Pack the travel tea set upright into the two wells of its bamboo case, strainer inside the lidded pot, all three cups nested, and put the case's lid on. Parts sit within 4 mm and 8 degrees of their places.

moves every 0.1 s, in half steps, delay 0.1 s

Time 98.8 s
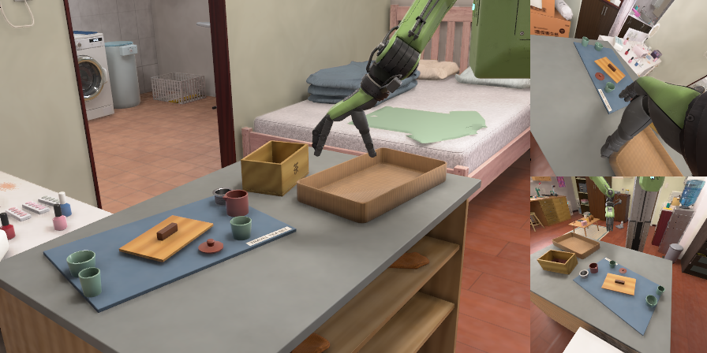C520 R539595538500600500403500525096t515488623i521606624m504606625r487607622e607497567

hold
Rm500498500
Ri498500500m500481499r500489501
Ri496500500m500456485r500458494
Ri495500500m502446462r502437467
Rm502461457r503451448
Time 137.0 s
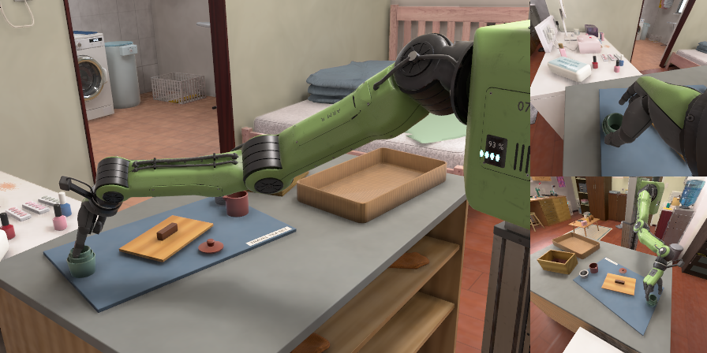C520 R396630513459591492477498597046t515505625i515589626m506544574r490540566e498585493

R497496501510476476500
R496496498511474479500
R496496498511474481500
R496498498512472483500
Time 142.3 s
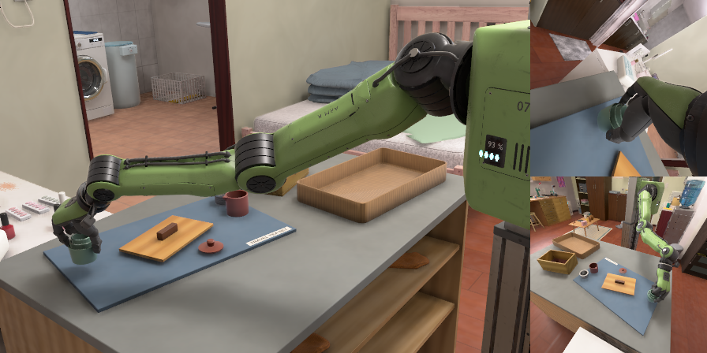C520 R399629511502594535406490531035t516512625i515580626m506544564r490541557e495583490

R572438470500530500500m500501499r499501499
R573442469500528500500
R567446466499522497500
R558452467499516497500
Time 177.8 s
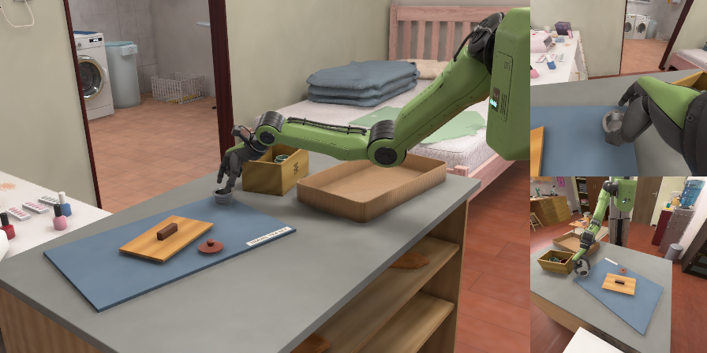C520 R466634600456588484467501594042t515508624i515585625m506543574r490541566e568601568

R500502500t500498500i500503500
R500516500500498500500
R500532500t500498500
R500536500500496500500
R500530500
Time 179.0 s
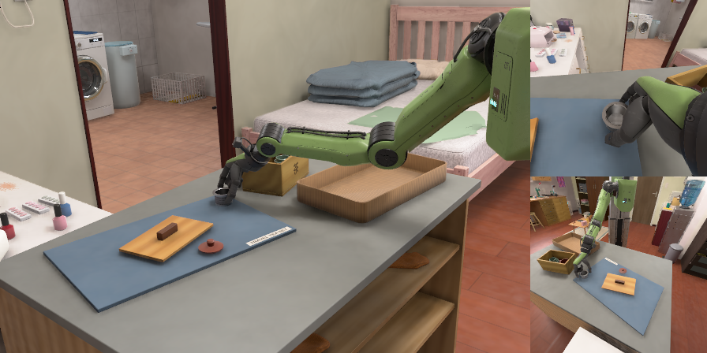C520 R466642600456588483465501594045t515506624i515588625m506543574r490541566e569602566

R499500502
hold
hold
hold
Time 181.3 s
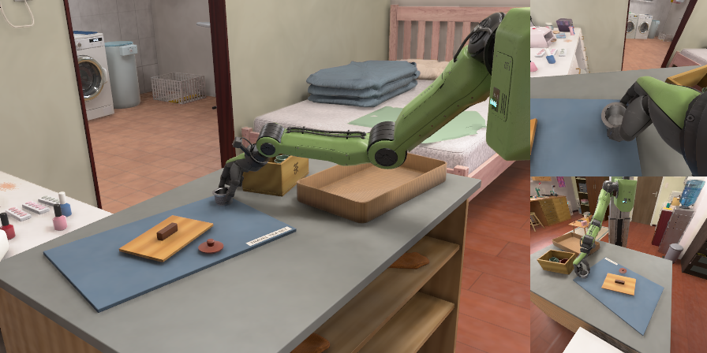C520 R466642600456588483465500594028t515516624i515574625m506544568r490541560e568602567

R502456501500504500500
R504434502500506500500m500500497r500501498
R509418504499508502500
R514410508501512503500
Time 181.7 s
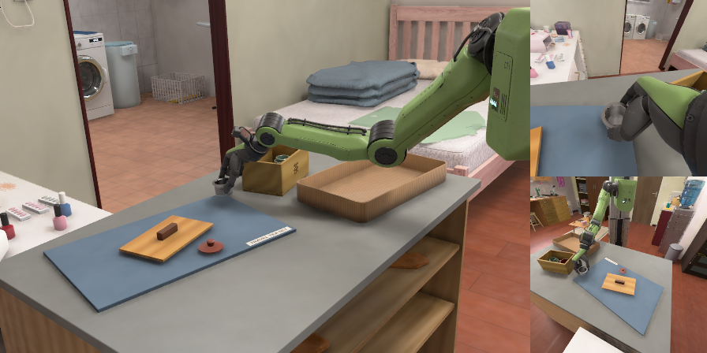C520 R466633601455588485468500595028t515516624i515575625m506544565r490542557e568601568

R520414513501514503500m500501499r500501499
R527426518498516504500
R531444520498516504500
R529466519501512503500
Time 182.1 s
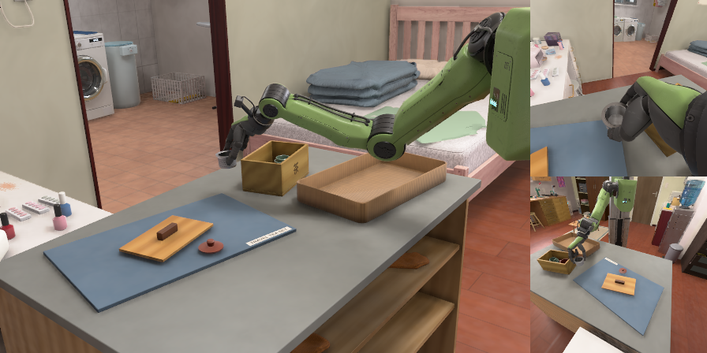C520 R471615604452587489478500598028t515516624i515575625m506544563r489544556e569598573

R520484513502508501500
R508496506500504500500
hold
hold
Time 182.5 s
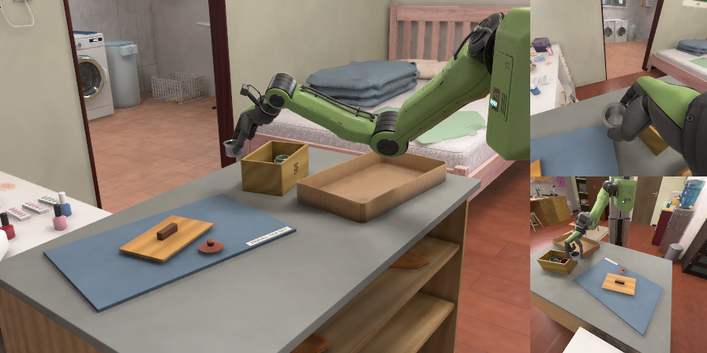C520 R475610607450586493485499599028t515516624i515575625m506545563r489544556e572598576

hold
B500500495
B500500480
R502500501 B500500462
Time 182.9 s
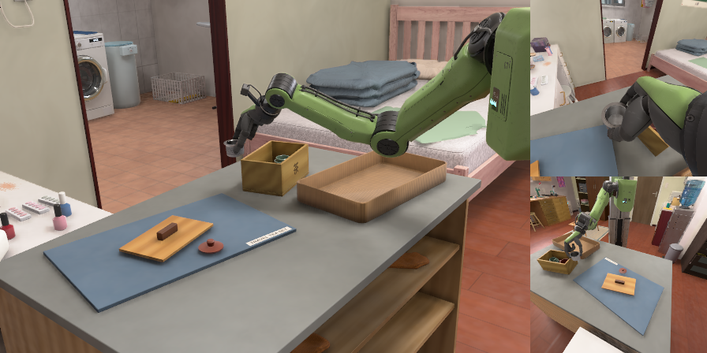C520 R476610608450586493486499599028t515516624i515574625m506545563r489544556e572598576

B500500451
B500500450
R500498500 B500500460
B500500478
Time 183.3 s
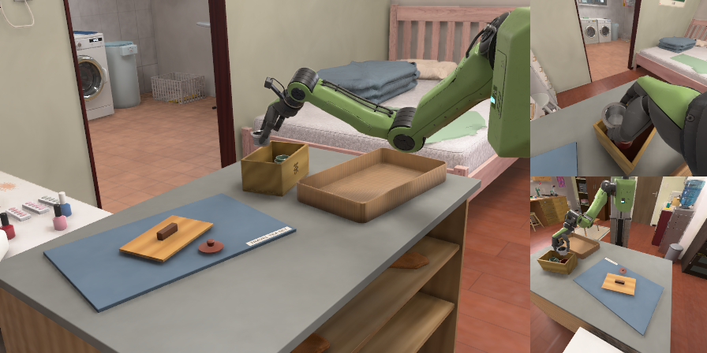C520 R495610629450586501500499600028t515516624i515575625m506545563r489544556e584598583

R497498497
R497500497
hold
hold
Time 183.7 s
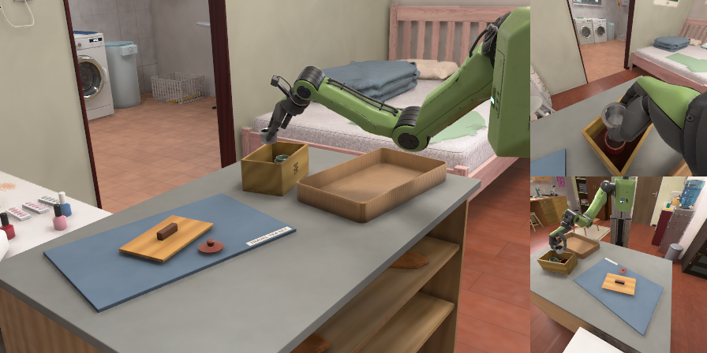C520 R498610632450586502502499600028t515516624i515575625m506545563r489544556e588598585

hold
R500518500499498497500
R500536500500496496500
R500542500
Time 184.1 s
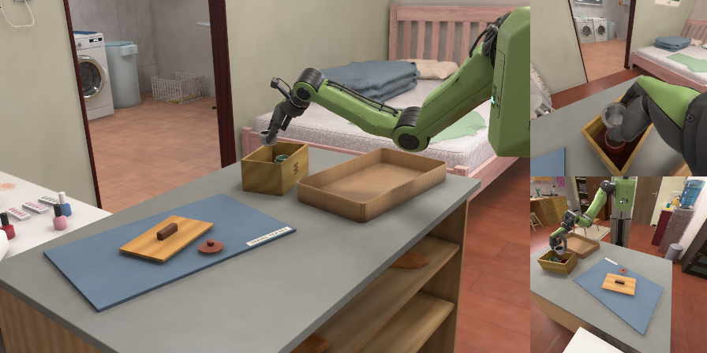C520 R498613632451587501501499600028t515516624i515574625m506545563r489544556e588598585

R500534500499498497500
R501520498
R501506498
hold
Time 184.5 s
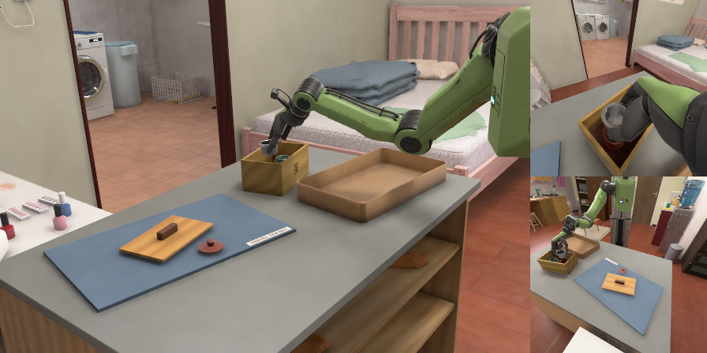C520 R498619632452588500499500600028t515516624i515575625m506545563r489544556e589600583

hold
R500522500500498500500
R500546500500496500500
R501554498500494500500
R500544500
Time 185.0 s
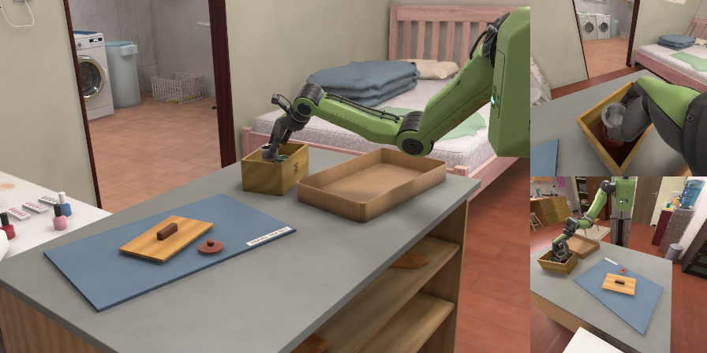C520 R498624632452588499498500600028t515516624i515575625m506545563r489544556e590601583

R500534500500496500500
R500524500
hold
R500502500
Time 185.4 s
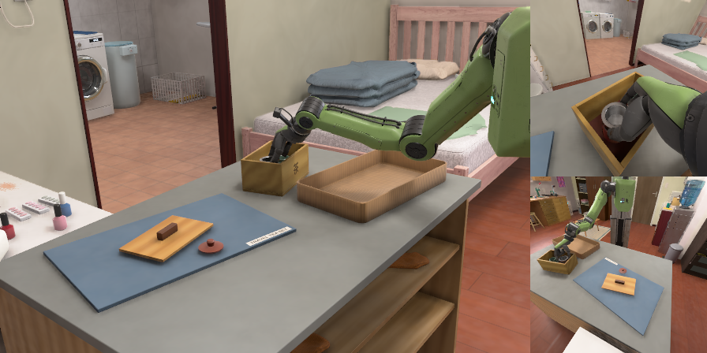C520 R498632632452588498495500600028t515516624i515574625m506545563r489544556e591603581

R500502500
hold
Rt500509499i501491499
Rt500503500i500497500
Rt500499500i500501500
Rt500498500i500502500
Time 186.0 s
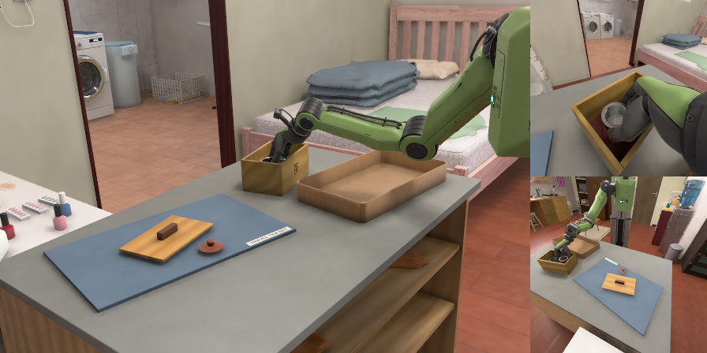C520 R498632632452588498495500600029t515516624i515575625m506545563r489544556e592603581

Rt500497500i500503500
Rt500496500i500504500
Rt501493500i500510500m500499505r500498504
Ri500511500m500498507r500499505
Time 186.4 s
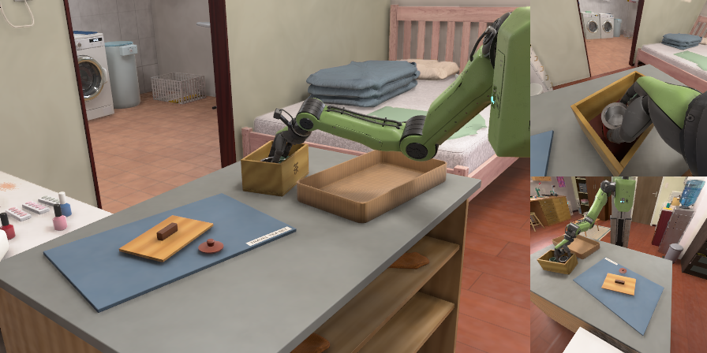C520 R498632632452588498495500600034t514512624i515578625m506545563r489544556e592603581

Rt500497500i500505500m500499507r500499505
Rt499500500m500500506r500499505
Rt500501500i500498500r500499504
Rm500501503r500499504
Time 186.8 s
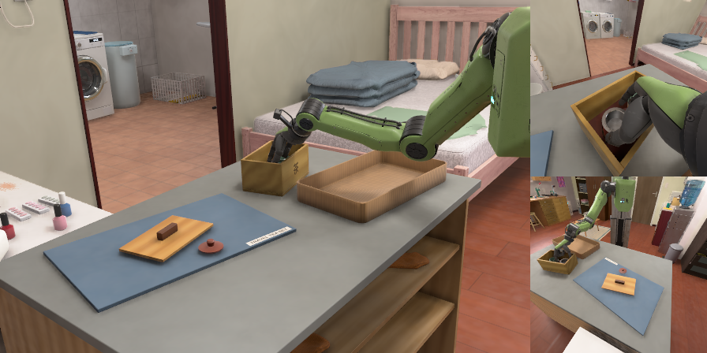C520 R498632632452588498495500600042t515507624i515587625m506543571r490542562e592603581

hold
hold
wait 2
R499500497
hold
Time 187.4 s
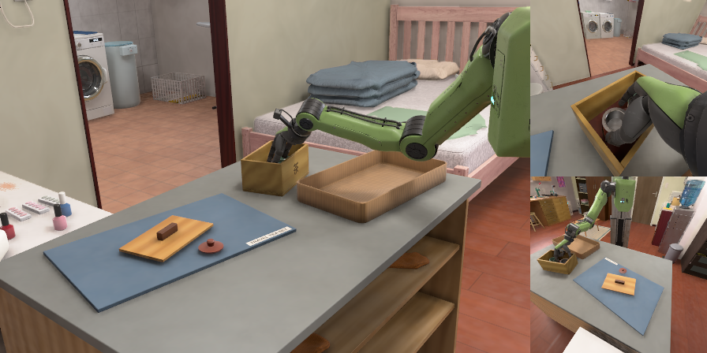C520 R498632632452588498495500600041t515508624i515585625m506544574r490541566e591603581

hold
hold
R500482500
R500462500500504500500
R500456500500504500500
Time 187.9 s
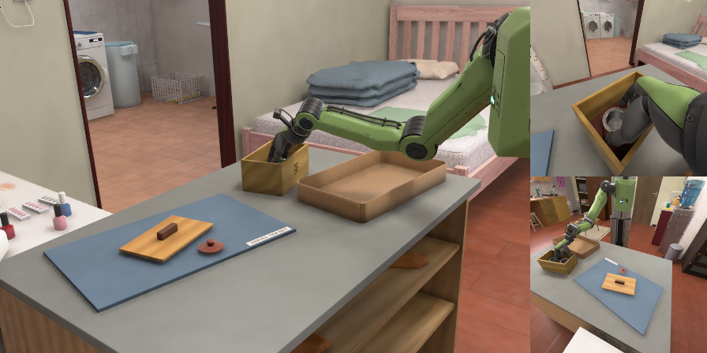C520 R498630632452588498495500600041t515508624i515585625m506544574r490541566e591602582

R501462498500504500500
R501478498
hold
hold
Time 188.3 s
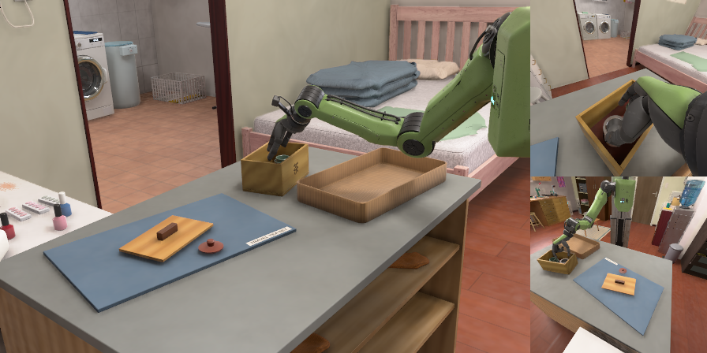C520 R498623632452588499498500600041t515508624i515585625m506544574r490541566e590601583

R494484484500498500500t500504500i500496500
R487470464499494502500t500512500i500488500
R477470438501486503500i500488500
R471476417501478503500t500510500i500489500
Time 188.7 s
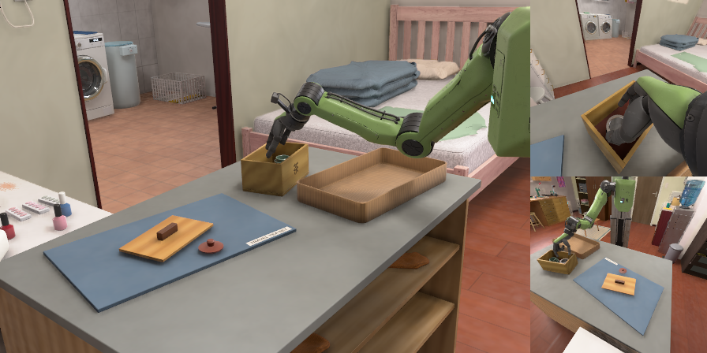C520 R497620628452587498496500600034t515513624i515580626m506544574r490541566e589601582

R468486405498474504500t500503500
R465494401498474504500t500502500
R465498401498472504500t500503500
R465500401499472502500i500496499
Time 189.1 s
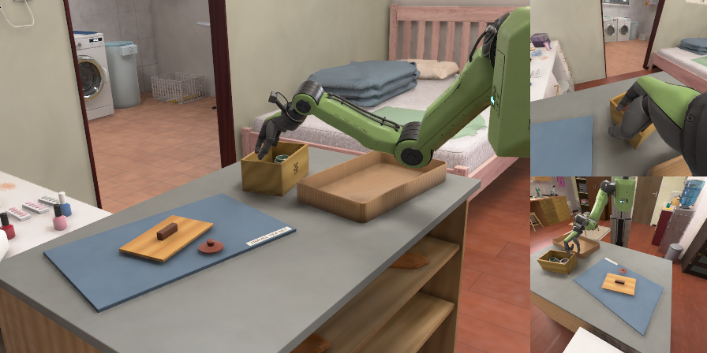C520 R490617609451586489478500598021t515521624i515570626m506544574r490541566e586605574

R464504399499472502500t500507499i501491498m500500498r500500498
R464506399498472504500t500501500i500501500m500499500r500499500
R463510401498472504500m500500501
R465512401499472502500m500500501
